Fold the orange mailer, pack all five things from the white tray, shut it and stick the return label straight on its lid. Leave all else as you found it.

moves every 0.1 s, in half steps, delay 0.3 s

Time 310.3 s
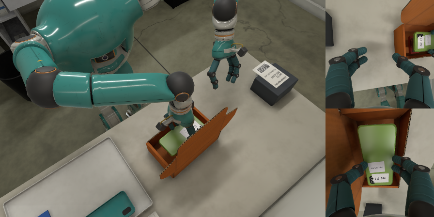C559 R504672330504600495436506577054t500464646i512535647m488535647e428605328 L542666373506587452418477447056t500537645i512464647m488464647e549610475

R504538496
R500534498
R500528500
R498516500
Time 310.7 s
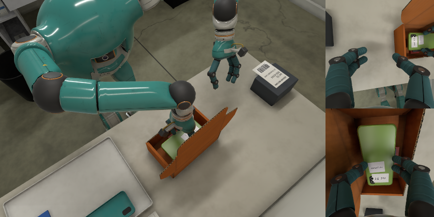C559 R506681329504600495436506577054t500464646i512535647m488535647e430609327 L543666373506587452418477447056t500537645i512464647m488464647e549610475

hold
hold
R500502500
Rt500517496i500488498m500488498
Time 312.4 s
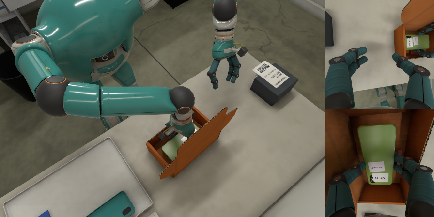C559 R505684329504600495436506577063t500460646i512540647m488540647e430610326 L542666373506587452418477447056t500537645i512464647m488464647e549610475

R433468462500476502500
R417492452500470502500e417488462
R411502446500466502500e409496462
R411502446500464502500e413504466
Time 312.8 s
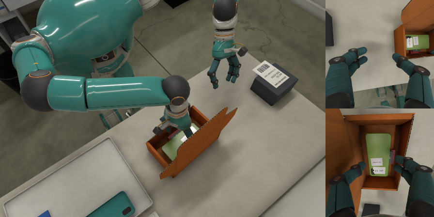C559 R500671327504600495432507573063t500460646i512540647m488540647e424605325 L542666373506587452418477447056t500537645i512464647m488464647e549610475

R409502446500466502500e411506472
R409502446500466502500
R411502444500466502500
R412504442500466504500
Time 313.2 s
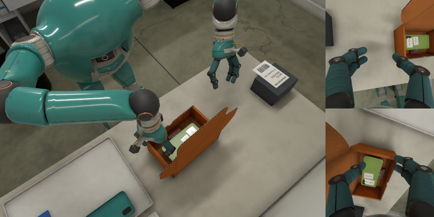C559 R482670316505600496416506554063t500460646i512540647m488540647e405604317 L542666373506587452418477447056t500537645i512464647m488464647e549610475

R414506440498466504500
R416508438498466502500
R416510434500466502500e434514500
R418510432500466504500e442512504
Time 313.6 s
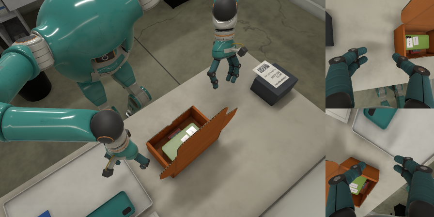C559 R462671304504600498405505530063t500460646i512540647m488540647e386607313 L542666373506587452418477447056t500537645i512464647m488464647e549610475

R420512432500466504500e450516503
R420512432500466504500e452518505
R420510432500466502500e458514505
R420512432500466502500
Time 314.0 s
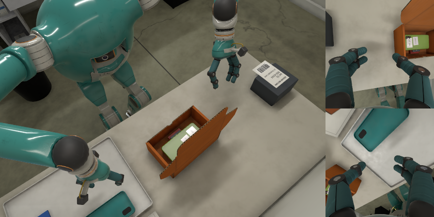C559 R442673288503600499400503502063t500460646i512540647m488540647e368612312 L542666373506587452418477447056t500537645i512464647m488464647e549610475

R420512432498466502500
R420512434498466502500
R420510434500466502500
R422510432500466504500
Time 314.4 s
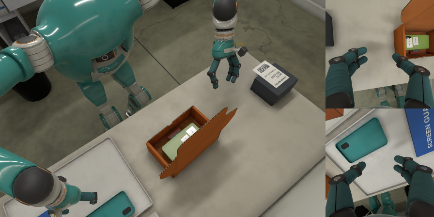C559 R427675275503600500402503479063t500460646i512540647m488540647e361614313 L542665373506587451418477447056t500537645i512464647m488464647e548610475

R422512432500466504500
R426512438500468502500
R453506463498480502500
R486502488498492502500
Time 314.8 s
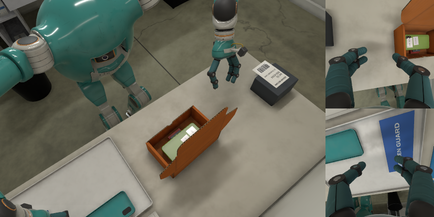C559 R408678258501600501412501452063t500460646i512540647m488540647e357618313 L542666373506587452418477447056t500537645i512464647m488464647e548610475

hold
hold
R500500500
hold
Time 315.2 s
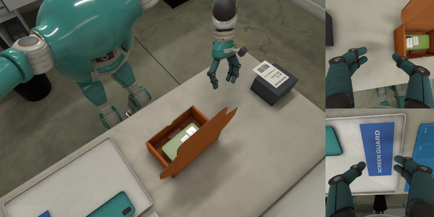C559 R399679252500600500419501442063t500460646i512540647m488540647e357619313 L542666373506587452418477447056t500537645i512464647m488464647e548610475

R500512500t500495500i500504500m500504500e500498502
R500534500e500504500
R500548502i500504500m500504500e500508498
R498548502
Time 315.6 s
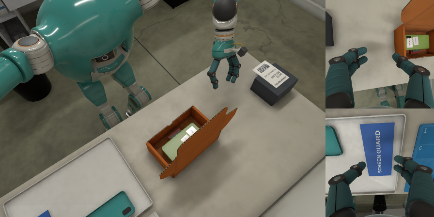C559 R399680252500600500419500442063t500460646i512540647m488540647e357619313 L542666373506587452418477447056t500537645i512464647m488464647e548610475

R500540500
R500534500
R500522500
R500510500
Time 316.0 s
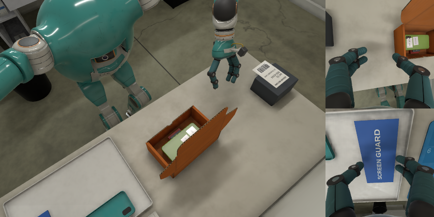C559 R399689252500600500419500442072t500455646i512543647m488544647e357621313 L542665373506587452418477447056t500537645i512464647m488464647e548610475

hold
hold
R500504500t500504500i500496500m500496500
R500502500500500500500t500505500i500495500m500495500
Rt500505500
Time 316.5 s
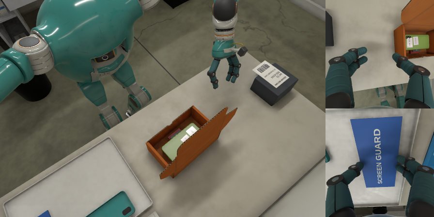C559 R399692252500600500418500442072t500455645i512544646m488544646e358622312 L542666373506587452418477447056t500537645i512464647m488464647e549610475

R500502500t500505500i500495500m500495500
Rt500505500i500495500m500495500
Rt500500501i500499500m500495500
R500502500t500504500i500497500m500497500
Rt500510499i500493500m500493500
Rt500516497i500488499m500488499
Rt500517497i500487499m500487499
Rt500520496i500485498m500485498
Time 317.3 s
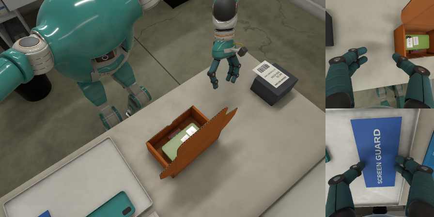C559 R399692252500600500418500442066t500458646i512541646m488541647e357622312 L542666373506587452418477447056t500537645i512464647m488464647e549610475

R498504500t500523495i500482497m500482497
hold
R498498500
R498492500t500523495
R500486500
R502478500
R502460502
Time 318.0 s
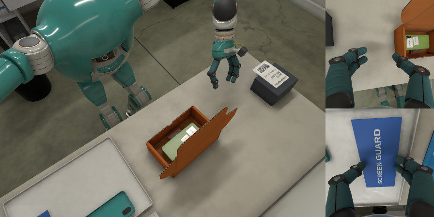C559 R399692252500600500419500442065t500459645i512541647m488541647e357622312 L542666373506587452418477447056t500537645i512464647m488464647e549610475

R508444506500496500500
R531448525500486500500
R553462545500474500500
R569476556500468500500
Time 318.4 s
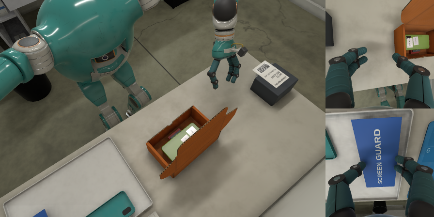C559 R400684253500600500419500441065t500459645i512541647m488541647e357620313 L542666373506587452418477447056t500537645i512464647m488464647e549610475

R576484562500466500500e514484500
R578488566502464500500
R578488566502464500500
R578488564502464500500
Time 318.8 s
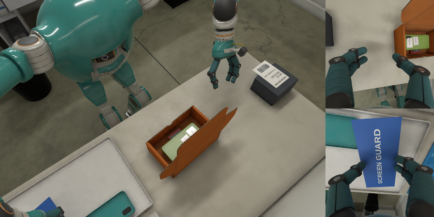C559 R412678262500600500432500427065t500459645i512541647m488541647e357618314 L542666373506587452418477447056t500537645i512464647m488464647e549610475

R578490564500462500500
R580490566500462498500e542486493
R580488566502464498500e544484495
R578488566502464500500e550486495
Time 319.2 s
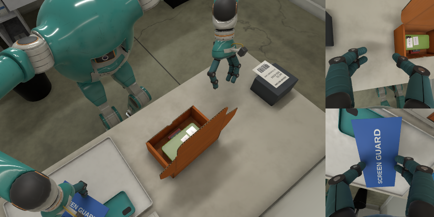C559 R428675277500600500454500411065t500459645i512541647m488541647e362615313 L542666373506587452418477447056t500537645i512464647m488464647e549610475

R578490566500464500500e554490495
R578490564500464500500e558492496
R578492564502464500500e564488500
R580494562502464498500
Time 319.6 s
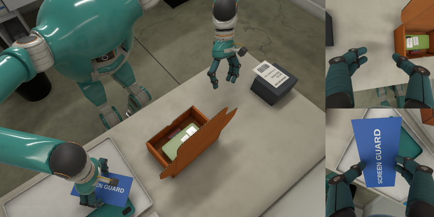C559 R445673291500600500481500402065t500459645i512541647m488541647e372612311 L542666373506587452418477447056t500537645i512464647m488464647e549610475

R584496560500464498500
R583500556500464500500
R585502556500464500500
R585502556500464498500
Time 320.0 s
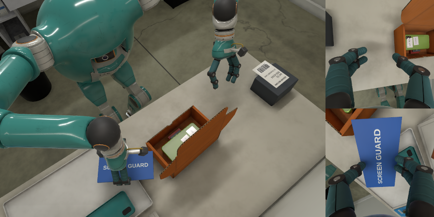C559 R462671305500600500508500400065t500459645i512541647m488541647e386610311 L542666373506587452418477447056t500537645i512464647m488464647e549610475

R585502554500464498500e581502522
R583504554500464500500e585504528
R585504556500464500500e583506534
R585504556500464500500
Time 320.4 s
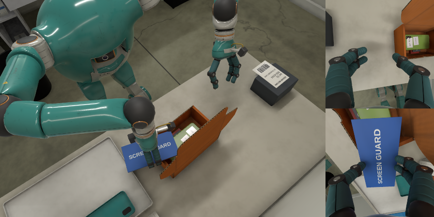C559 R481671317500600500535500406065t500459645i512541647m488541647e404611313 L542666373506587452418477447056t500537645i512464647m488464647e549610475

R579502550500466498500
R549502531500480498500
R516502510
R500500500
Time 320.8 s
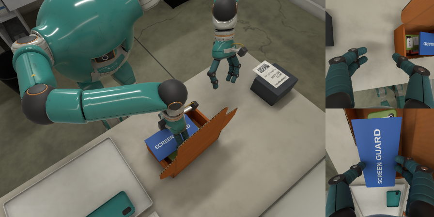C559 R500672329499600500559500420065t500459645i512541647m488541647e423612321 L542666373506587452418477447056t500537645i512464647m488464647e549610475

hold
R500504500
R506528496500498500500
R510552492
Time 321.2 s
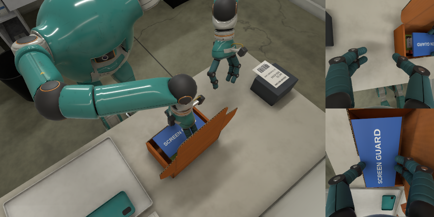C559 R503672331500600500564500423065t500459645i512541647m488541647e429614324 L542666373506587452418477447056t500537645i512464647m488464647e549610475

R508554494
R502542496
R500522500
R500508500
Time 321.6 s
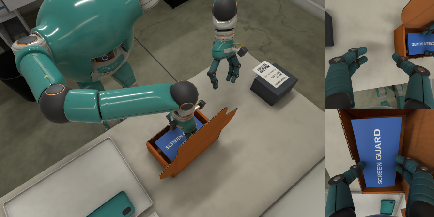C559 R505680330500600500564500424065t500459645i512541647m488541647e430617324 L542666373506587452418477447056t500537645i512464647m488464647e549610475

hold
hold
hold
Rt500517497i500487498m500487498
Rt500505500i500496500m500496500
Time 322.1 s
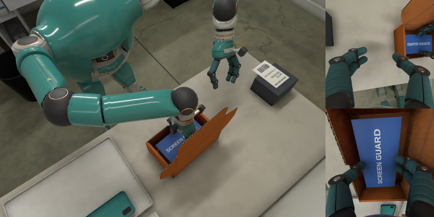C559 R505684330500600500564500424065t500459645i512541647m488541647e431620323 L542666373506587452418477447056t500537645i512464647m488464647e549610475

Rt500496500i500503500m500503500
Rt500495500i500504500m500504500
Rt500494500m500505500
Rt500497500m500503500
Ri500501500m500501500
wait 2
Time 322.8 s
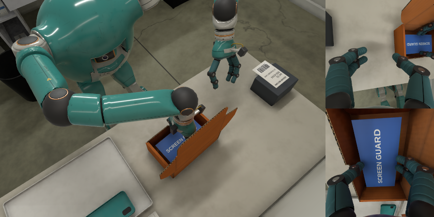C559 R505684330500600500564500424073t500454646i512544647m488544647e431620323 L542666373506587452418477447056t500537645i512464647m488464647e549610475

R500496500
R498474502
R498448502
R498436504
R498440504e496466510
R498464502
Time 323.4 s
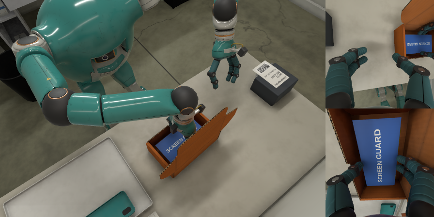C559 R505682330500600500564500424074t500454646i512544647m488545647e431619323 L542666373506587452418477447056t500537645i512464647m488464647e549610475

R498486500
hold
hold
R458500493500502500500t500496500i500504500m500504500
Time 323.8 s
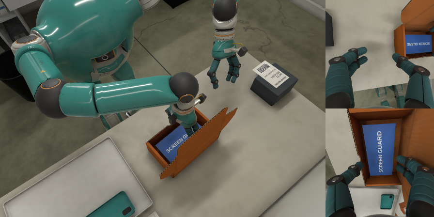C559 R505670331501600500564499424074t500454646i512544647m488545647e430613325 L542665373506587452418477447056t500537645i512464647m488464647e548610475

R416500484500506500500t500487500i500513500m500512500
R407500472500516500500t500480500i500520500m500519500
R423500464500528500500t500474500i500521501m500521501
R441500462500534502500t500474495i500524496m500524496e439492480
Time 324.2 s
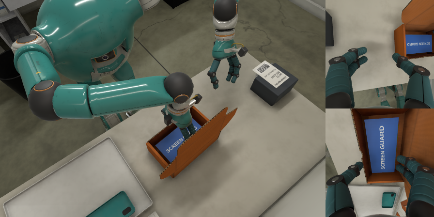C559 R498670330500600499563499423077t500452646i512546647m488546647e427612323 L543666373506587452418477447056t500537645i512464647m488464647e548610475

R451500463500536502500t500476490i500528488m500528488e452490487
R457500463500536500500t500483489i500523487m500523487e458494489
R457500461500536500500t500488491e458498489
R457500463500536502500e458498491
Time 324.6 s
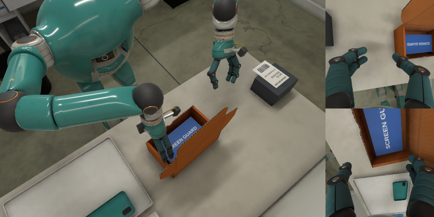C559 R483670322500600499546499411126t500423644i512573646m488573646e409610315 L542666373506587452418477447056t500537645i512464647m488464647e548610475

R457500463500536502500t500495497e458496493
R457500463500536500500
R459502461500534500500
R461504461500534500500
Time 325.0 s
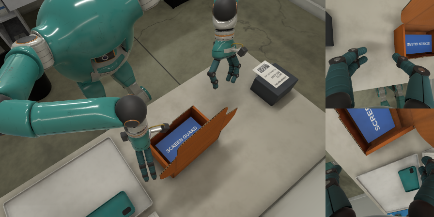C559 R473670314500600499520499402126t500408634i512592635m488591635e400609313 L542665373506587452418477447056t500537645i512464647m488464647e548610475

R463506459500536500500
R465508459500536500500
R465510457500536502500
R467512457500536502500
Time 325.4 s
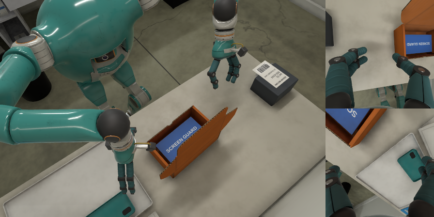C559 R463671305500600499490500401126t500406633i512592635m488591635e389610311 L542666373506587452418477447056t500537645i512464647m488464647e549610475

R471514457500536500500e480504499
R473516455498536500500e484500500
R473518453498536500500
R475520453500534500500
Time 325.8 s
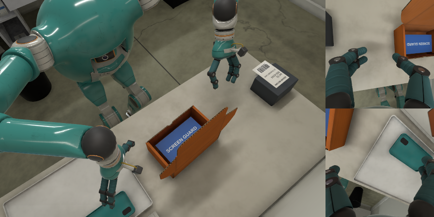C559 R456673295500600500463500407126t500406633i512592635m488591635e384611311 L542666373506587452418477447056t500537645i512464647m488464647e549610475

R475520453500534500500
R475520453498536500500
R475520453498536500500
R475520455500536500500
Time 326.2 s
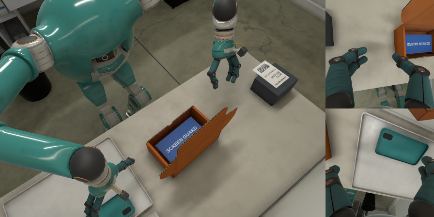C559 R451677286500600500442500418126t500406633i512592635m488591635e381612310 L542666373506587452418477447056t500537645i512464647m488464647e549610475

R477518457500532500500
R485512472500520500500
hold
hold
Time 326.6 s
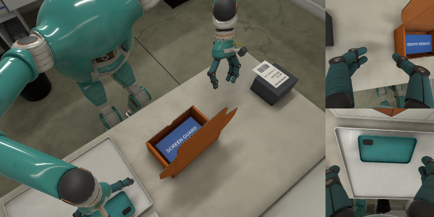C559 R446681276500600500422500437126t500406633i512592635m488591635e380615310 L542666373506587452418477447056t500537645i512464647m488464647e548610475

hold
R496532498
R490564496
R492568498e504518494
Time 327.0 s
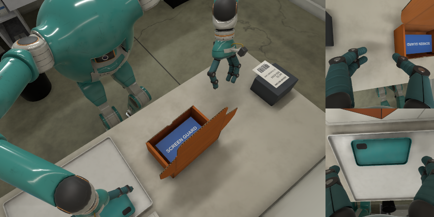C559 R445682274500600500419500442126t500406633i512592635m488591635e380616309 L542666373506587452418477447056t500537645i512464647m488464647e549610475

R498550500
R500526500498500500500
R498510500
hold
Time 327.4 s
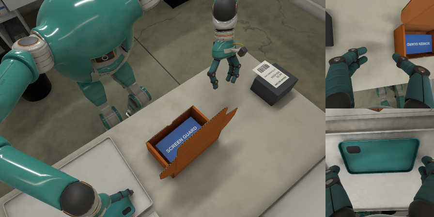C559 R444694273499600500419499442126t500406633i512592635m488591635e380620308 L542666373506587452418477447056t500537645i512464647m488464647e549610475

hold
Rt500506504i500496503m500496503
Rt500507505i500495504m500496504
hold
Rt500505504i500496503m500496503
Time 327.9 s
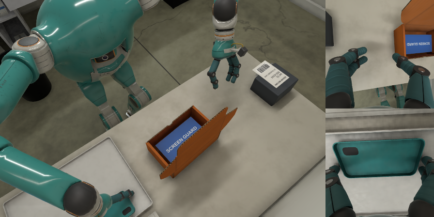C559 R444696273499600499419499442126t500406633i512592635m488591635e380620308 L542666373506587452418477447056t500537645i512464647m488464647e548610475

Rt500506504i500501500m500494504
Rt500502501i500499500m500497501
Rt500505502i500497502m500496502
hold
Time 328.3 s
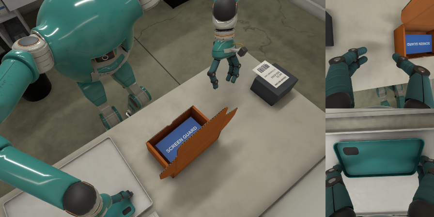C559 R444695273500600499419499442126t500411637i512588638m488587639e380620308 L542666373506587452418477447056t500537645i512464647m488464647e549610475

Rt500505503
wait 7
R500500500
R500492500
R500478500t500505503i500498501m500497502
R502458500
R504442506i500497501m500496502
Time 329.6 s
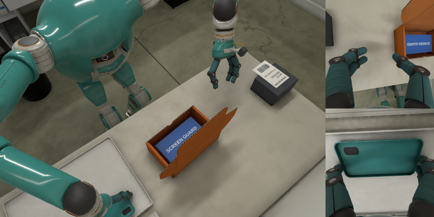C559 R444695273499600499419499442126t500412638i512587639m488586639e380620308 L542666373506587452418477447056t500537645i512464647m488464647e549610475

R517440528
R529444551500498500500
R540454571
R546462581500498500500e516470510
